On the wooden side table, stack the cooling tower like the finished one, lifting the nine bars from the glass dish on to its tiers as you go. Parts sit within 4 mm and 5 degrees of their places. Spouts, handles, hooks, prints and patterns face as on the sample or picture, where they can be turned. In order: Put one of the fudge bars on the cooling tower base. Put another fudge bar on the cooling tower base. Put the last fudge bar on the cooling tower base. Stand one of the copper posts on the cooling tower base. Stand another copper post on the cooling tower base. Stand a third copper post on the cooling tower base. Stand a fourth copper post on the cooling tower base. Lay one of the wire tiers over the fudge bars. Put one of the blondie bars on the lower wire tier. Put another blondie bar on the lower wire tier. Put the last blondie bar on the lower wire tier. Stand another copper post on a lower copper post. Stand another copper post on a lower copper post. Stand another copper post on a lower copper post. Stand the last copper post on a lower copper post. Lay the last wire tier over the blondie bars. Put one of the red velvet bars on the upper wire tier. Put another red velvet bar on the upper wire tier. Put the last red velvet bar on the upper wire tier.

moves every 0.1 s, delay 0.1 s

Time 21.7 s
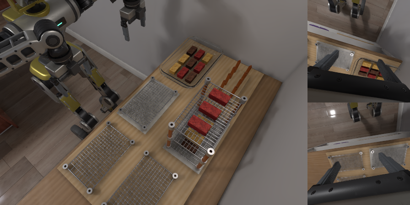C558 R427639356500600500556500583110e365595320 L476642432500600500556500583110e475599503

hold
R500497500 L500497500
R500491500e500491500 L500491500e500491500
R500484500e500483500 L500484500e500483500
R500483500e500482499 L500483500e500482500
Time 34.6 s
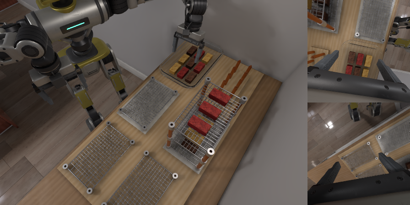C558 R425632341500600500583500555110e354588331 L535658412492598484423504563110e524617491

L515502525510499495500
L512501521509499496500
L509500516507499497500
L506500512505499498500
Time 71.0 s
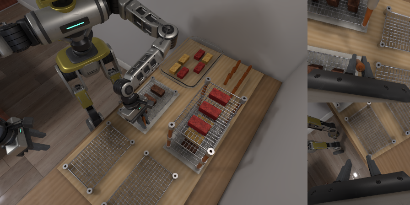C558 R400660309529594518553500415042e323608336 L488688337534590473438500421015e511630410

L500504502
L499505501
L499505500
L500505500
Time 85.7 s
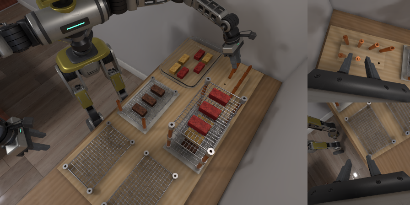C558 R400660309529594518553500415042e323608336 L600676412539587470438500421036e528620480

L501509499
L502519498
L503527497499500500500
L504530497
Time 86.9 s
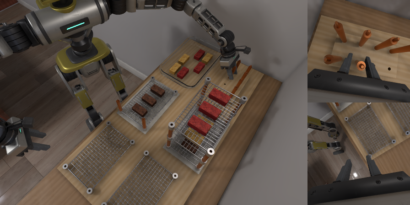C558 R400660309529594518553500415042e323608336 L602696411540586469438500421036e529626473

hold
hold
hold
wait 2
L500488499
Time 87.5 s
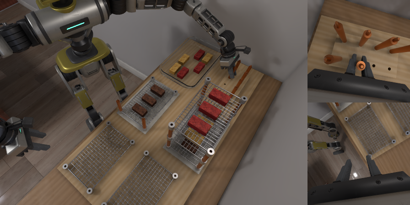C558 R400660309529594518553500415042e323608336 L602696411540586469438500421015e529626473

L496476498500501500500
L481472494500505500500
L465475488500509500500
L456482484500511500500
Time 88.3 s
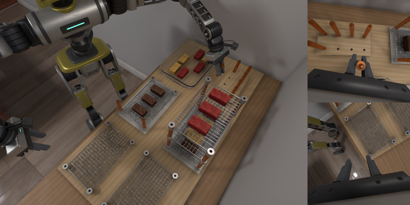C558 R400660309529594518553500415042e323608336 L575681401532586461422500437014e525621487

L449494482500513500500
L449494482500513501500e501497501
L449494482500512501500e502497497
L449494482500512500500e503498494
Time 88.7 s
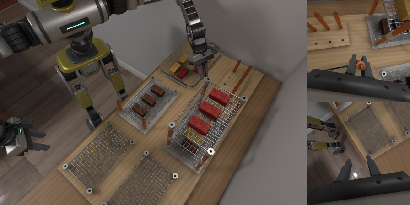C558 R401660309529594518553500415042e323608336 L552678393523586456412500453015e525620488

L450498482500513500500e504499491
L454508484500512500500
L459520486500511501500
L473526491500510501500
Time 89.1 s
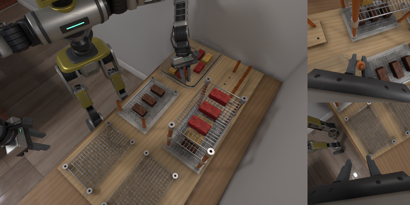C558 R400660309529594518553500415042e323608336 L530680386515586452405500470014e527621483

L488525496500508500500
L496516499
L500505500500501500500
hold
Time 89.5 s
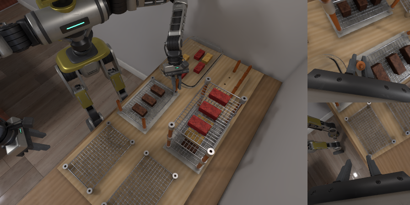C558 R401660309529594518553500415042e323608336 L525688384510587451402500479015e527623481

hold
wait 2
L500501500
L500503500
L499505501
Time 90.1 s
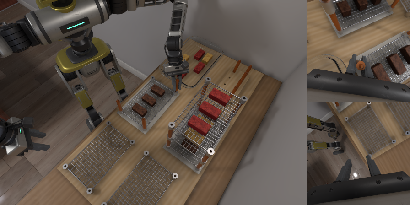C558 R400660309529594518552500415042e323608336 L525689384510587451402500480014e527623481

L499505501
L500505500
L500505500
L500505500
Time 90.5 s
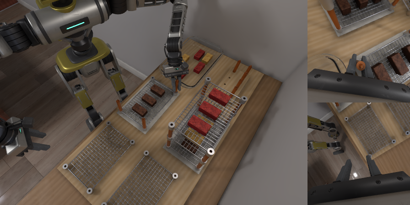C558 R400660309529594518552500415042e323608336 L525691385510587451402500480014e527623481

L500505500
L500504500
hold
L500500500500500500521
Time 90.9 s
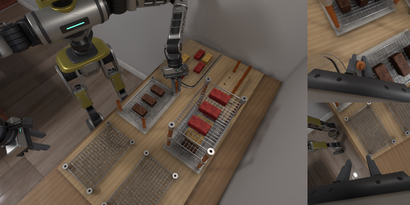C558 R400660309529594518553500415042e323608336 L525693385510587451402500480015e527624480

hold
hold
hold
hold
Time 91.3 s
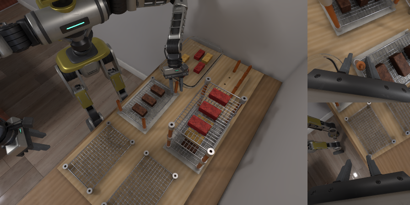C558 R400660309529594518553500415042e323608336 L525693385510587451402500480036e527624480

hold
L498493511
L495484521
L495471523499498500500
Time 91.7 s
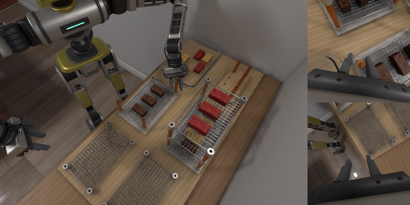C558 R401660309529594518553500415042e323608336 L524691388510587451402500479036e526623486

L496460520499495500500
L497452514500492500500
L499448510500489500500
L503447509499488500500
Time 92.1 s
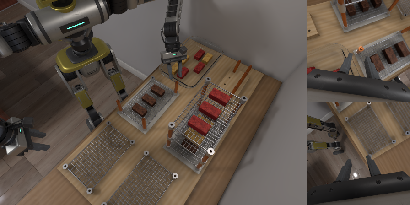C558 R400660309529594518553500415042e323608336 L523672396515586451404500470036e522619495

L508450511499488500500
L522464517499488500500
L536481524499487499500
L545498527500487499500
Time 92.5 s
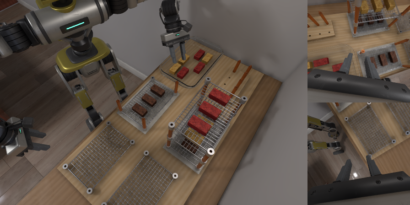C558 R400660309529594518553500415042e323608336 L530653402525585453412500453036e518618500

Re500499500 L548509526500488499500e488506516
L549514524499488499500
L549514522499487499500
L550516520500487499500
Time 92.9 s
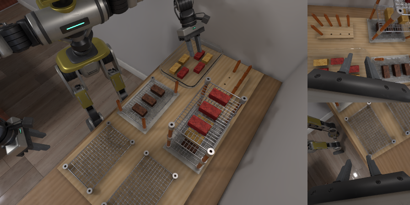C558 R400660309529594518553500415042e323608336 L551657413534584458423500437036e514620506

L551515518499488499500
L552514514499488499500
L553514511500488499500
L553514507500488499500
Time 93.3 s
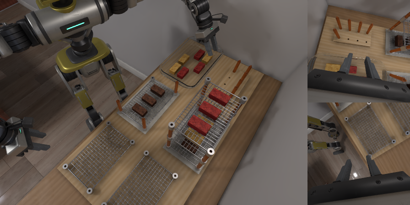C558 R400660309529594518553500415042e323608336 L574663420542584465436500423036e517620502

L553514505499487498500
L553515504499487498500
L551516503500488498500
L540518501500490499500e514500471
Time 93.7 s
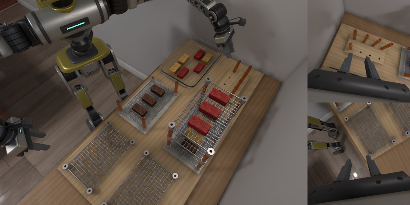C558 R400660309529594518553500415042e323608336 L598670423549583473452500412036e524620490

Re499504500 L528518500499492499500e510500477
L514511500
L504503499500499499500
hold
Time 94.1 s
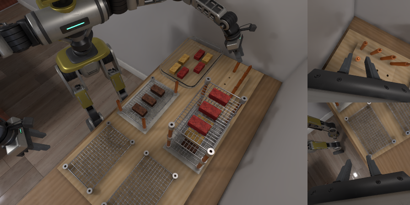C558 R400660309529594518553500415042e323609336 L608676423552582477460500408036e526620484

hold
hold
hold
L501508499
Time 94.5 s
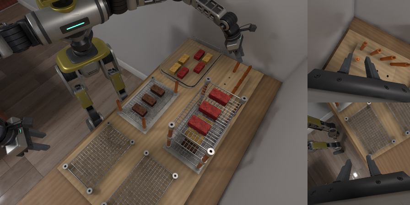C558 R400660309529594518553500415042e323609336 L608676423553582477460500408036e526620484

L503518498
L505527498
L506530498
L504526498
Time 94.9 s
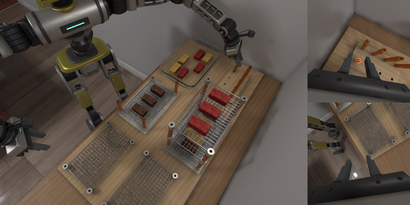C558 R400660309529594518553500415042e323609336 L610687422553582477460500408036e528623479

L503521499
L503517499
L502513499
L501507500
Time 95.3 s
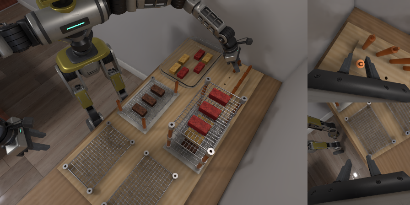C558 R400660309529594518553500415042e323609336 L612695422553582477460500408036e528626476

hold
hold
L500500500499499500464
hold
L500500500500500500500
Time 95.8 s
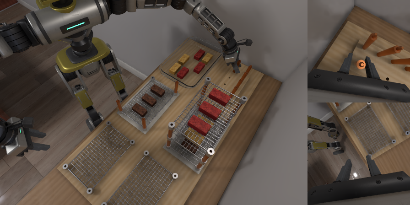C558 R400660309529594518553500415042e323609336 L612695422553582477461500408031e528626476

hold
hold
hold
L500488499
L499476499500502500500
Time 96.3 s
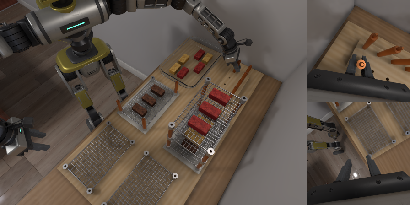C558 R400660309529594518553500415042e323609336 L611695422553582477461500408014e528625476

L490469499500507500500
L480468497500512500500
L470476495500516500500
L463486493500518501500
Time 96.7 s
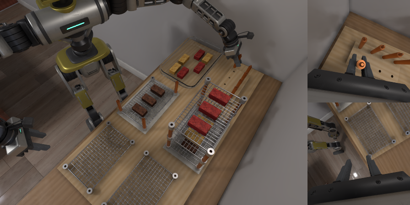C558 R400660309529594518553500415042e323609336 L607683421551582472452500412014e527622483

L460495493500518501500
L458499492500517500500
L457501493500517500500
L458500494500518501500
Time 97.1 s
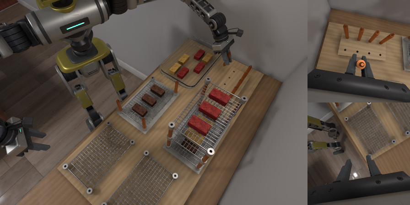C558 R400660309529594518553500415042e323609336 L587679418540582459428500431014e520620497

L458500493500518501500
L458500493500518500500
L458500494500518500500
L457500494500518501500
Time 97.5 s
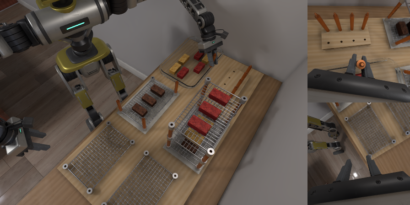C558 R400660309529594518553500415042e323609336 L569679415527582450412501453014e516619504

Re500499500 L457501494500517501500e492502510
L458501494500517501500
L458499494500518500500
L457500495500518500500
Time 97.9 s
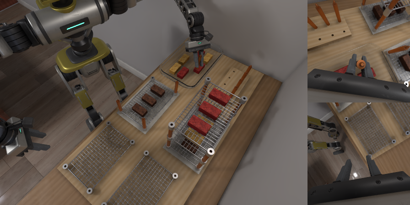C558 R400660309529594518553500415042e323609336 L550679413512582444402500478014e512620508

L458500495500517500500
L458500495500517501500
L458500495500518501500
L457500495500518500500
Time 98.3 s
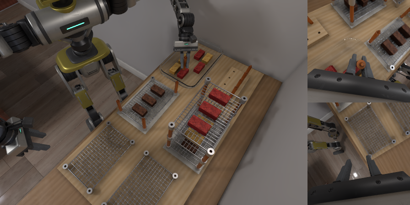C558 R400660309529594518553500415042e323609336 L531679411497582443400500505014e511619510

L457500495500517500500
L458500496500517501500e503503498
L458500496500518501500e505503496
L458502496500518500500e507501493
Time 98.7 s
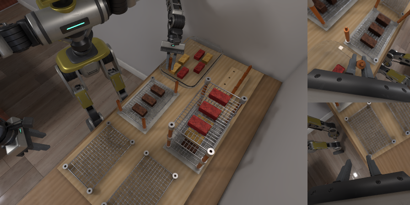C558 R400660309529594518553500415042e323609336 L512679409482582446405500532014e512620509

L460507496500517500500e509500490
L463513497500517501500e511501486
L474518498500515500500e511502485
L486520500500511500500e509503488
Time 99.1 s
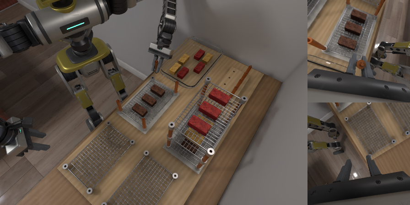C558 R400660309529594518553500415042e323608336 L494683408468582453417500556014e517620503

L495513500500506500500
L499504500
hold
hold
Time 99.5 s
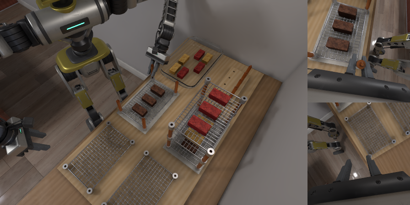C558 R400660309529594518553500415042e323609336 L492688408465582455422500562014e518621501

hold
L500501501500499501500
L501503501
L501505500
L500505500499500500500
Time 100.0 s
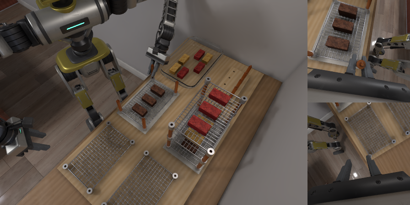C558 R400660309529594518553500415042e323609336 L492689408464582455421499561014e518621501

L499505500
L500505500
L500505500
L500505500
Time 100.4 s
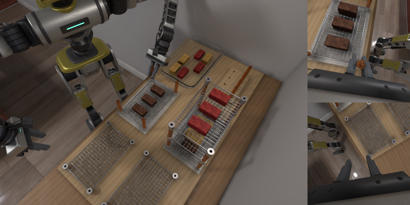C558 R400660309529594518553500415042e323609336 L492691408464581454421500561014e518621501

hold
L500501500500500500521
hold
hold
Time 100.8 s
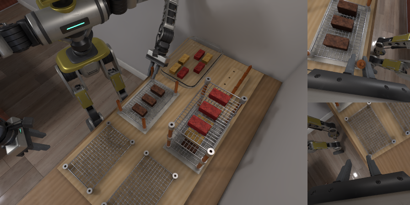C558 R400660309529594518553500415042e323609336 L492692408464581454421500562035e518621500

hold
hold
hold
hold
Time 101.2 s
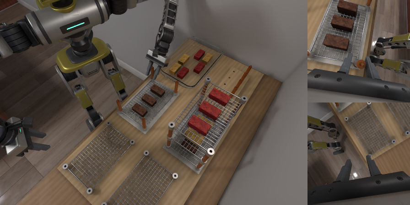C558 R400660309529594518553500415042e323609336 L492692408464581454421500562035e518621500

hold
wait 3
R502506495500505499500 L507493508
R505512490501510498500 L513485517
R506517487501514497500 L515475521501500499500
